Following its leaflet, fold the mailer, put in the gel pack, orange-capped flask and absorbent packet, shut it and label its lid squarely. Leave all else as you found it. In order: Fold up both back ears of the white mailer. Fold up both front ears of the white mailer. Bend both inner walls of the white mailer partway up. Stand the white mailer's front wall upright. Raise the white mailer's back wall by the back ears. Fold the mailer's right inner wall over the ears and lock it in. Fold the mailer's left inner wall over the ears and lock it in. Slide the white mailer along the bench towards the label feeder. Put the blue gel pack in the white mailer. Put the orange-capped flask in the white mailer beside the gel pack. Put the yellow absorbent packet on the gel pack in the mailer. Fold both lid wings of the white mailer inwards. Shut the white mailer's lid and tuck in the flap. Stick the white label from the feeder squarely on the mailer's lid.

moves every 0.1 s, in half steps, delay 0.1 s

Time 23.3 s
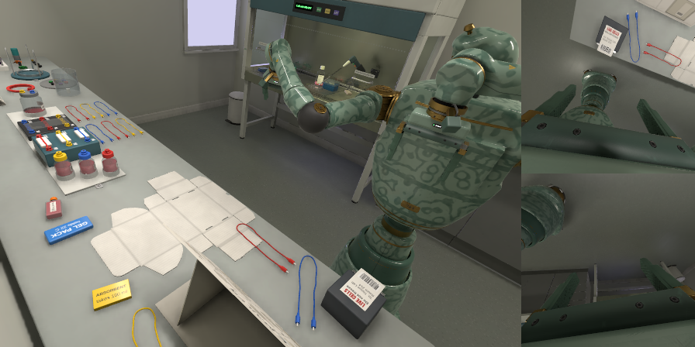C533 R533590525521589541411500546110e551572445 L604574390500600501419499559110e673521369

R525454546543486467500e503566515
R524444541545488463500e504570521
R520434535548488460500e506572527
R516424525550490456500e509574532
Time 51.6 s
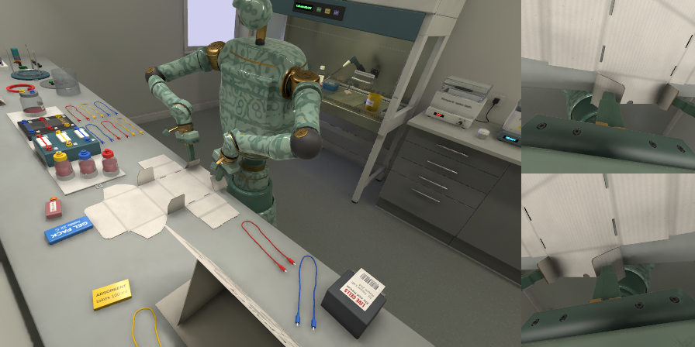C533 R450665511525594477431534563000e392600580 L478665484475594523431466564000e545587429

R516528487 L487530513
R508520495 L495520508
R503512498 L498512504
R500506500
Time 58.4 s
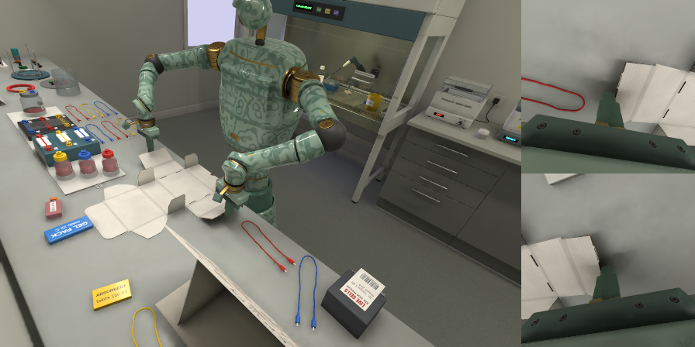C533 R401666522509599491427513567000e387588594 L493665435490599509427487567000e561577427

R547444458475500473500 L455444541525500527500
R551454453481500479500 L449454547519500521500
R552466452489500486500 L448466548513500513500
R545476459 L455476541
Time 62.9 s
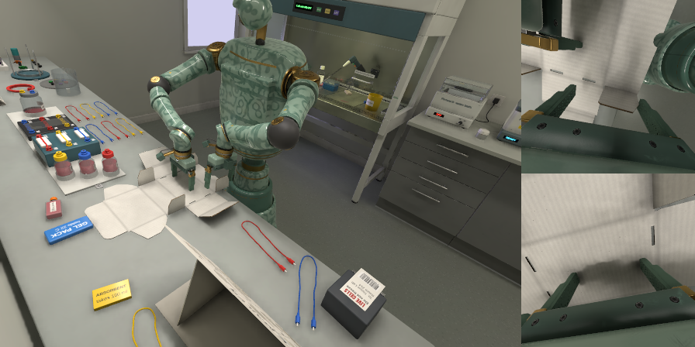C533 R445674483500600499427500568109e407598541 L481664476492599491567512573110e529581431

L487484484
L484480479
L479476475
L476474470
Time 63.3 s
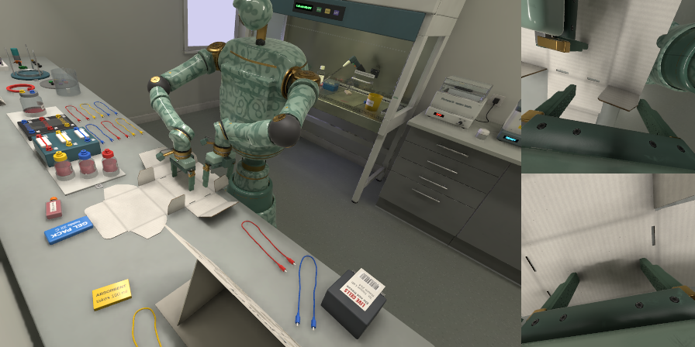C533 R445674483500600499427501568109e407598541 L479661474492599492568511573110e529579430

L470476465494500506500
L466476458491500508500
L465484456493500507500
L463492455493500507500
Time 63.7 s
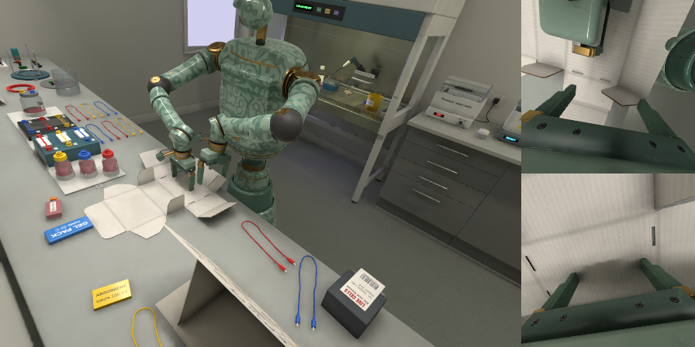C533 R445674483500600499427501568109e407598541 L474655469491599491567513573110e530574429

R500520504 L463498455491498508500
R500516504 L466506458488500508500
R500510504 L470512465490500507500
R500506504 L478514469493500507500
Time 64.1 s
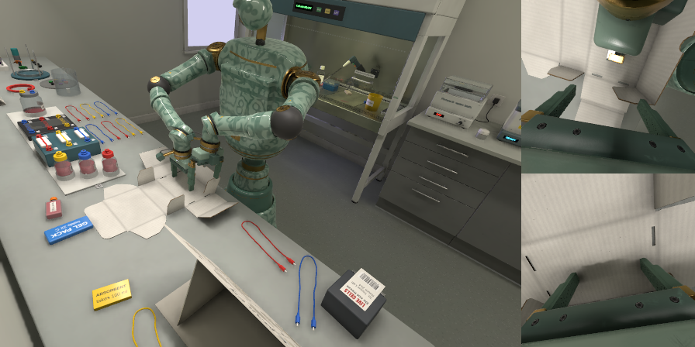C533 R445674483500600499427500568109e407598541 L467652461487598487567518572110e529573429

L488512482
L496510491
hold
hold
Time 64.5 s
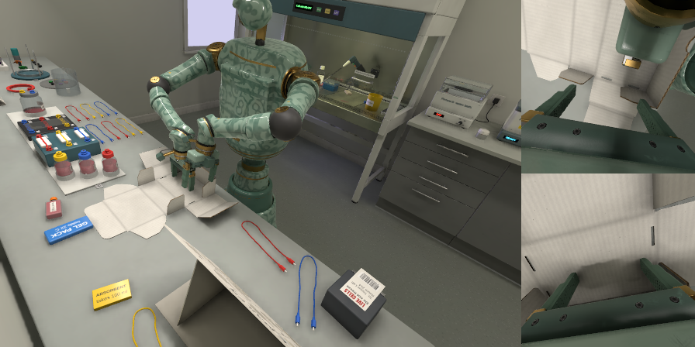C533 R445674483499600500427499568110e407597541 L463653457485598486566520572110e529573430

hold
R493458500508500497476
R478412495512500492460
R450408485511500491470
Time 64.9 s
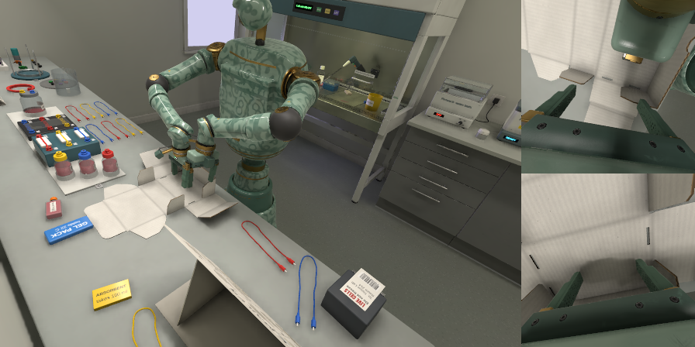C533 R444668483501600503427499569080e406595540 L463653457485598485566521572110e529573430

R423432481512500490480
R402456478512502490500 L503510498
R394474476510502489483
R390486478510502489500
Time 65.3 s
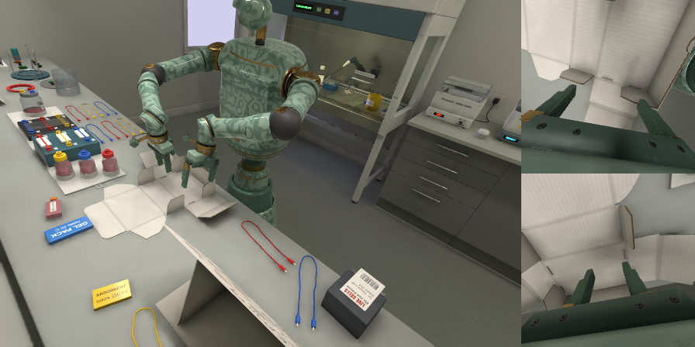C533 R426655478509599511428499569036e402586541 L463653457485598485566521572110e529573430

R399496480511500488500
R439528490515500486500
R479554501516500485500
R499540506511500491500
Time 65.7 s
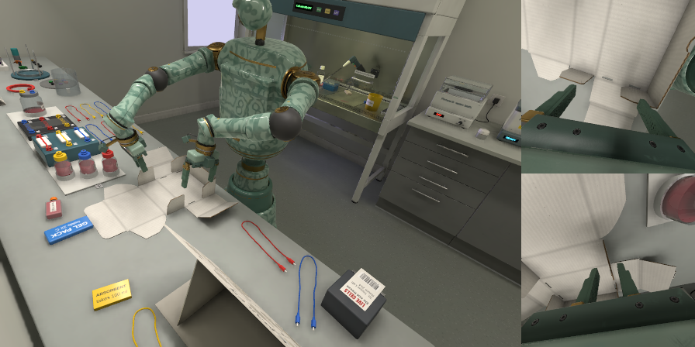C533 R408658475520596521428500569033e407587535 L463653457485598485566521572110e529573430

R504514502
hold
hold
R500502500
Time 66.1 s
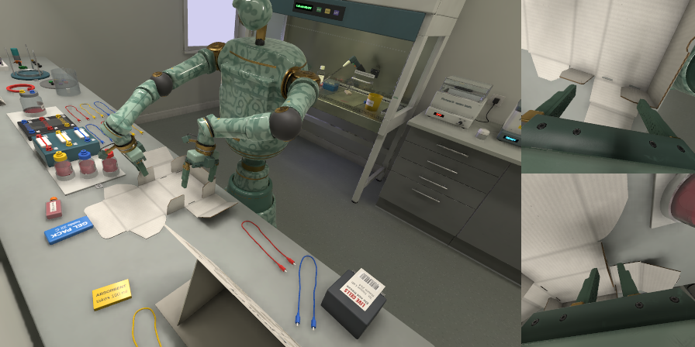C533 R409661476523594523428500569033e413590531 L463653457485598485566521572110e529573430

hold
hold
hold
R506510501500500500484
R509520503500500500467
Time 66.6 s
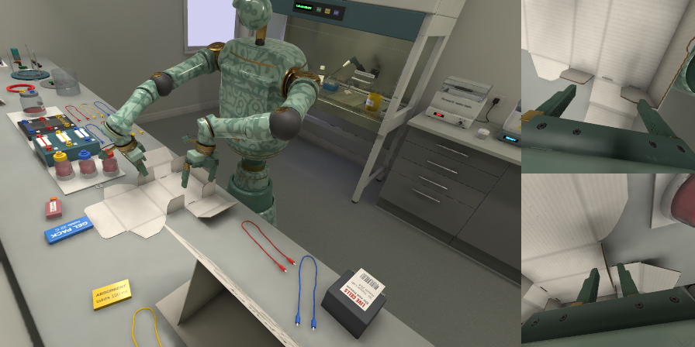C533 R409662476523595523428500569033e413590531 L463653457485598485566521572110e529573430

R508516502
R502504499
hold
R500504500499500503500
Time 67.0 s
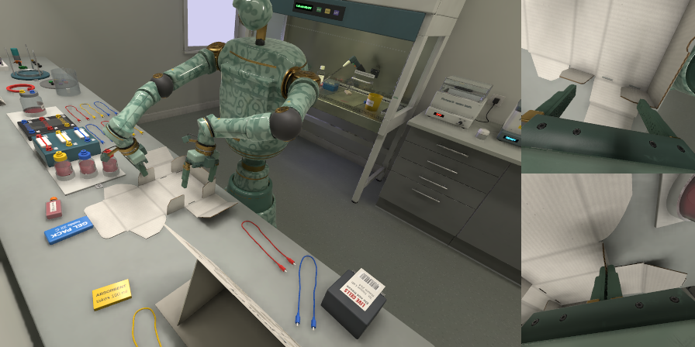C533 R410664476523595523428500569002e413591531 L463653457485598485566521572109e529573430

R502500503490500511500
R504496507480498520500
R508492512471498528500
R513490516463498536500
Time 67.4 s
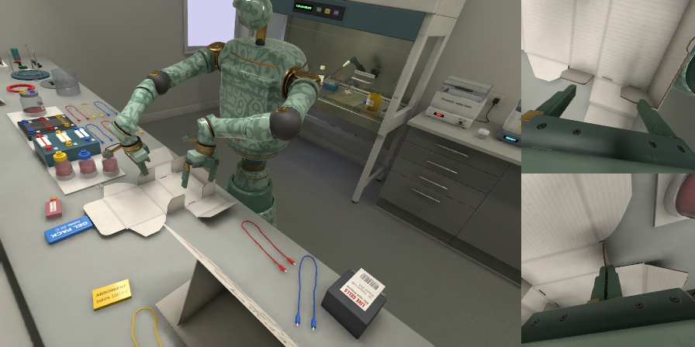C533 R411663477516597516428500569002e406590537 L463653457485598485566521572109e529573430

R516490521460498541500
R519492521456498543500
R520496523454498544500
R520498523454498544500
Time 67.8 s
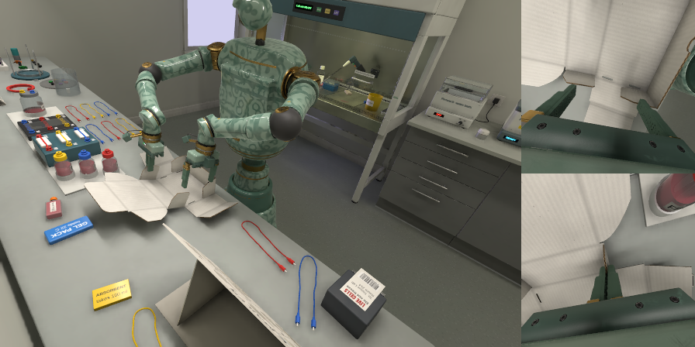C533 R414660480486598487428499570002e395588553 L463653457485598485566521572109e529573430

R521502522458496542500
R520506520460496541500
R519508519463498536500
R514510515469498530500
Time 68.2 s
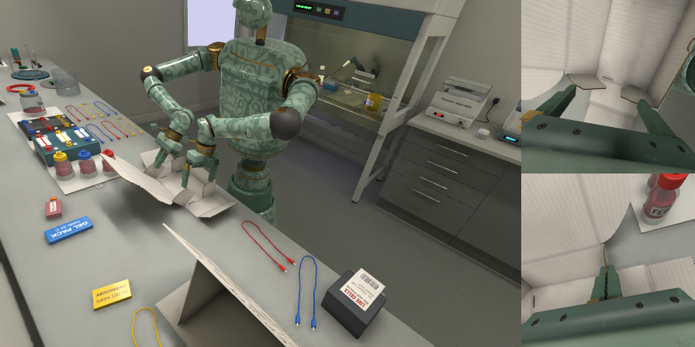C533 R418660485457578455428500570002e394595560 L463653457485598485566521572109e529573430

R510508508483498518500
hold
hold
hold
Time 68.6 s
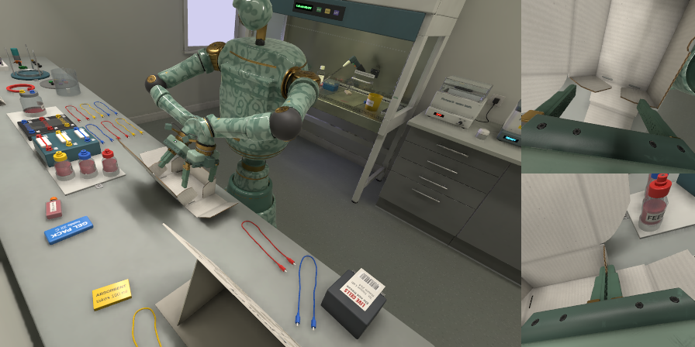C533 R420660487446564444428500570002e397602562 L463653457485598485566521572110e529573430

hold
L500514500504502495500
L500518500511502488500
L502522499511502488500
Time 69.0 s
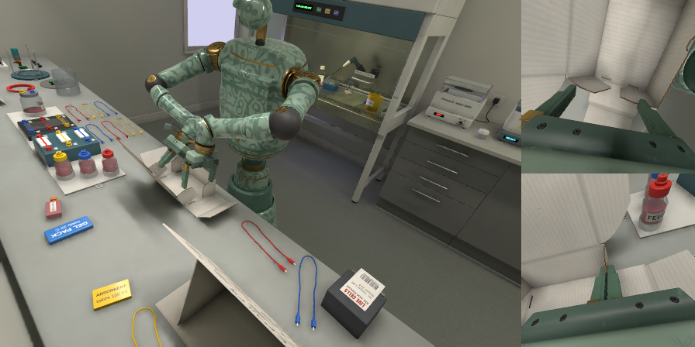C533 R420660487446564445428500570002e397602562 L463654457488599489568516572110e528573430

L503522501509502492495
L504520502
R500504500502498499526
hold
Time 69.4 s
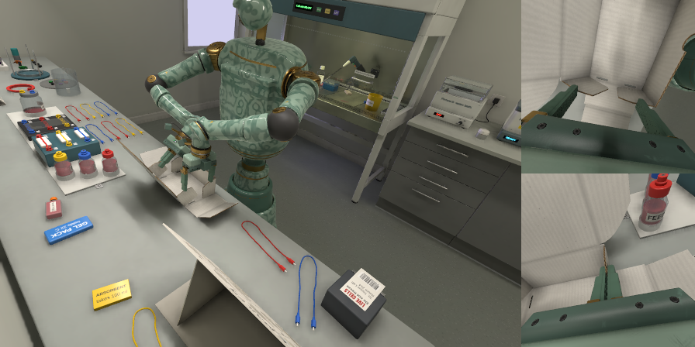C533 R420660487447564444428500570002e397602562 L463655458494600495569508572104e527574430

hold
hold
R504492502501500497500
R518460517506496480500 L508516505
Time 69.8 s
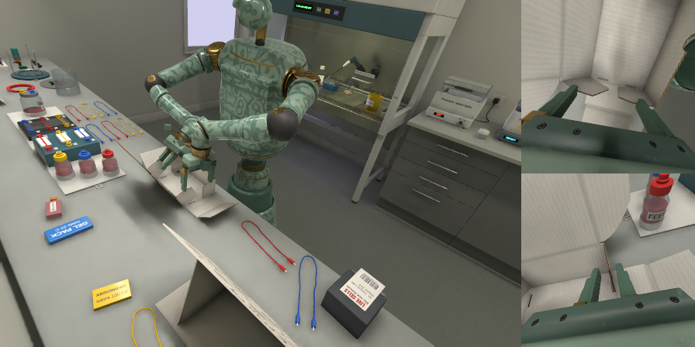C533 R420661487448565445428500569028e397602562 L463655457493600495569509572105e527574430

R527428535513490461486e458432542 L510516505499500498492
R498434556516488451500 L513518508
R460456571516488447484 L513518508500500500488
R438474578516486447500 L513518508502500496500
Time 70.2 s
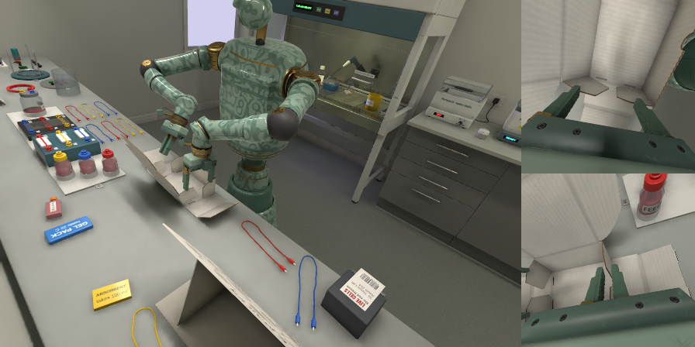C533 R421649496472581449425515565000e389590573 L464655458493600494569509572089e527574430

R431486578516486447500 L513518508504500495492
R430510572514488448500 L513520508504500495500
R431536566513488451500 L510520508506500494492
R438556559511490455500 L510520508507500493500
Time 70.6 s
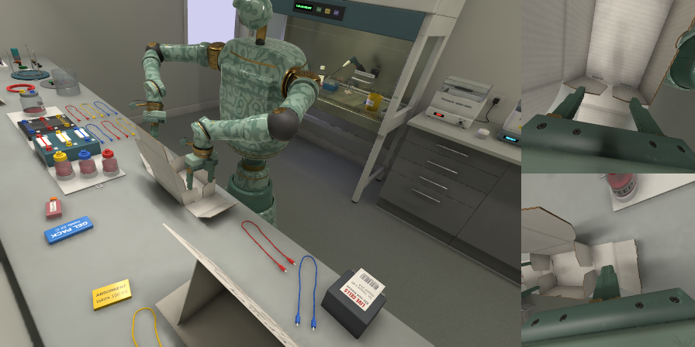C533 R407648513510590457429537560000e386577602 L465656460496600496569506572072e527574430

R451568549512490459500 L509518506506500494493
R481570522508492471500 L508518505504500495500
R506564498504496483500 L507516503
R512540492
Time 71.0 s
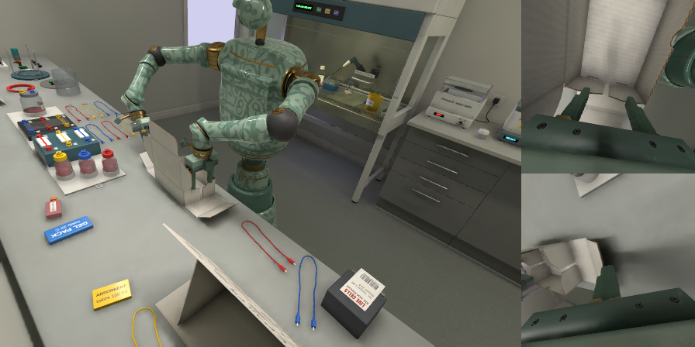C533 R399663520536586464437551559000e388581605 L466656460499600500569501572065e527575430

hold
hold
hold
hold
hold
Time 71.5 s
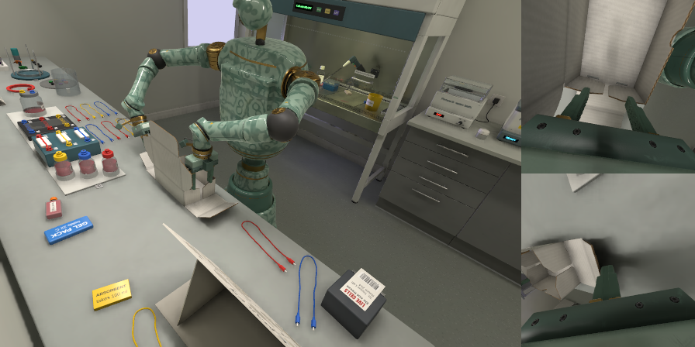C533 R400666520537586465438551559000e388584602 L466656460499600500569501572065e527575430

R499500498
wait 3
R507498493
R515490486
R529466474495500496500
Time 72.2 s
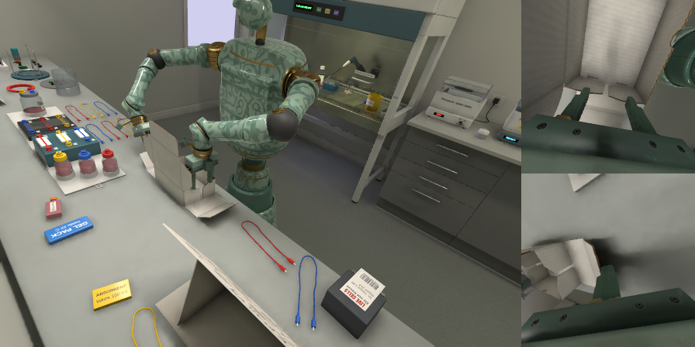C533 R401666519537586465438551559000e388584602 L466656460499600500569501572065e527575430

R542446461492500491500
R544458457486500485500
R540482459483500480514
R533510469480500477500
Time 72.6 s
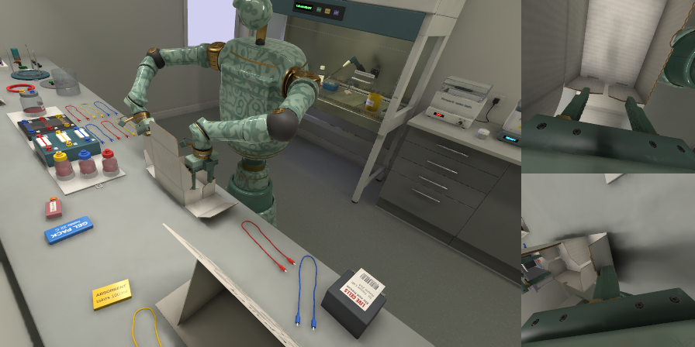C533 R409657511543580458442561555000e387583601 L466656460499600500569501572065e527575430

R525528476479500478539
R522536479481500481500e511542491
R520532480486500485529
R520520483493500493500
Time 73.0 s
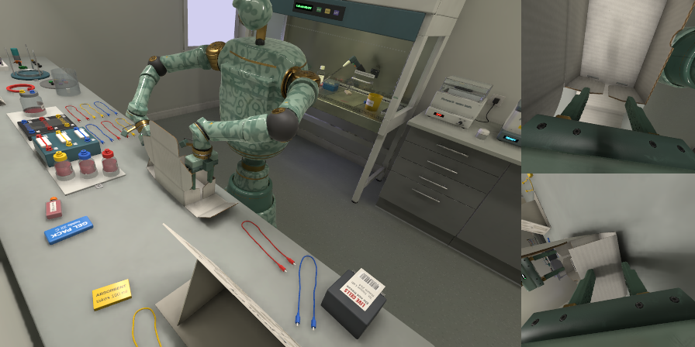C533 R414663506554565447453576545063e389591599 L466656460499600500569501572065e527575430

R520504483497500499490
R520488480502500503500
R524476478506500506496
R526472474512500511500
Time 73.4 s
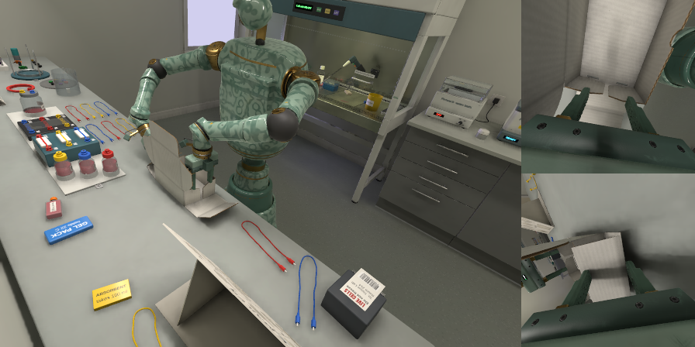C533 R419662502555565447453576545059e389593596 L466656460499600500569501572065e527575430

R531472470518500517500
R531474468519500519500
R530478469516500518505e490448433
R531484468517500520500e496450424
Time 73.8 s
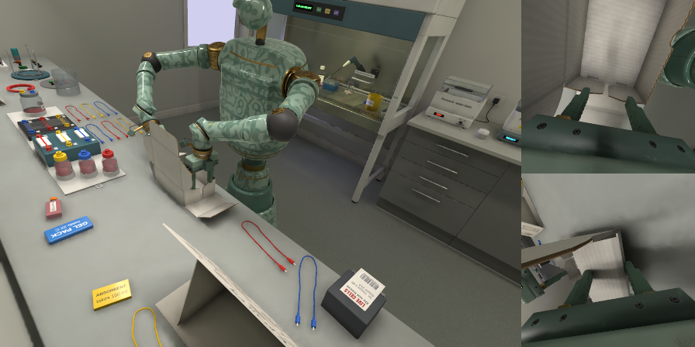C533 R425657496546577455445564553059e386585587 L466656460499600500569501572065e527575430

R530490469520500520510e503454420
R521504477519500519500
R511514488515500516500
R506520491511500514500
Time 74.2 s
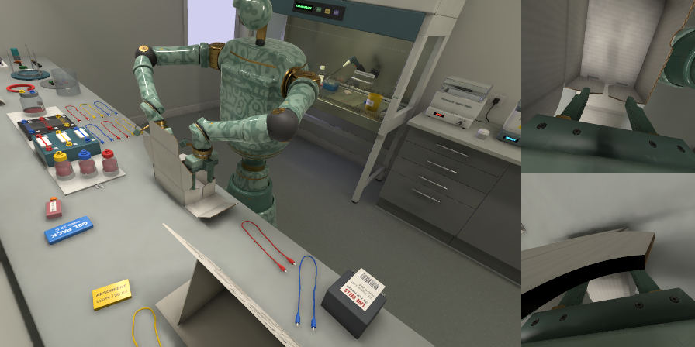C533 R431656491535588467437548561071e387575570 L466656460499600500569501572065e527575430

R505522492511500514500
R501530497517500520497
R497538502524500525487
R493538507522500531500
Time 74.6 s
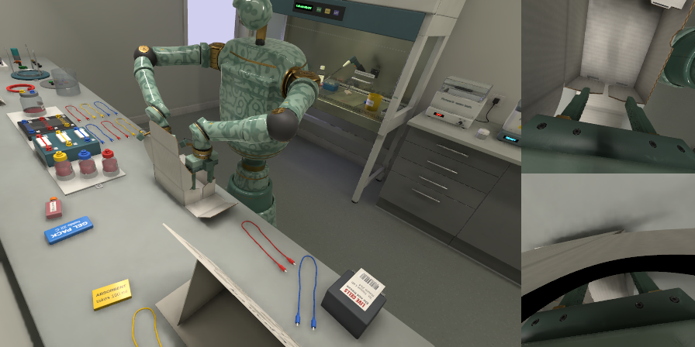C533 R431662490522595478431531566059e389573560 L466656460499600500569501572065e527575430

R489534509517502534484
R486536511515502533500
R489540509512502530487
R492528505506502520500e517516475
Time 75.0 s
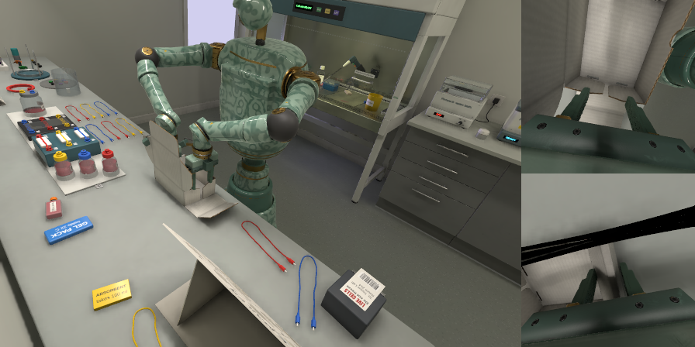C533 R429670492498600491428505569031e396571547 L466656460499600500569501572065e527575430

R493518504503500508470
R491514508
R491514508
R491514508
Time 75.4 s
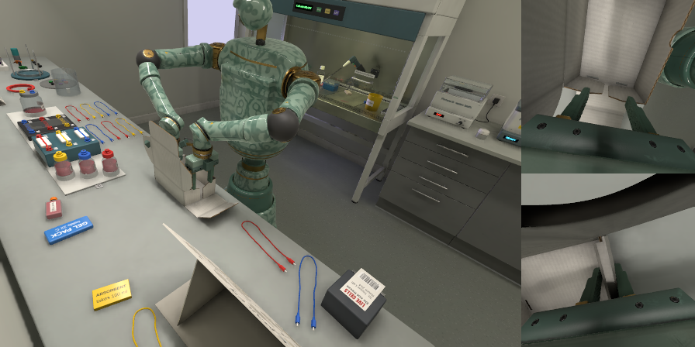C533 R428671493494599491428502569023e397573544 L466656461499600500569501572065e527575430

hold
R493514507
R498514504e501516502
hold
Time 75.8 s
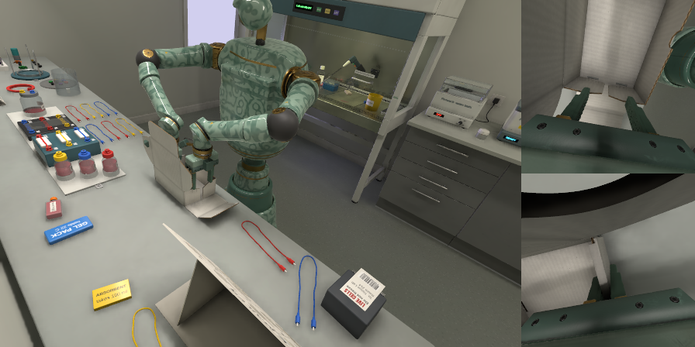C533 R427671494492599492428500569009e397573545 L466656461499600500569501572065e527575430

hold
hold
R494510499487500513507e497512507
R491504497474500526500e494528516
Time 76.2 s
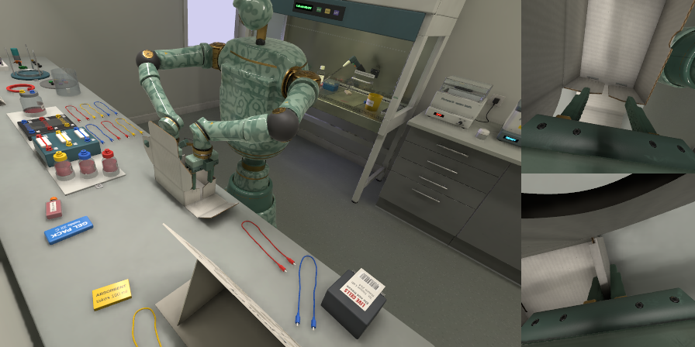C533 R427671494492599491428500569009e396574546 L466656461499600500569501572065e527575430

R490502495463500536500e495536515
R493500497465500534500e500544514 L509512499502498499474
R497506499476500522500 L532484498504488500500
R500516500491498508500 L557456496509476499465
